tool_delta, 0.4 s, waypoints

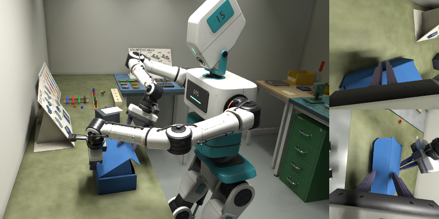R -124 606 1109, -40 87 -27, -86 -46 -22, 63. L -263 683 1047, -19 88 43, -28 -47 84, 13. Base. Camera 1564, 2 36 93, 100 -6 0

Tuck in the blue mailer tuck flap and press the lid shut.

R497509523500500500499 L500501500501500500499
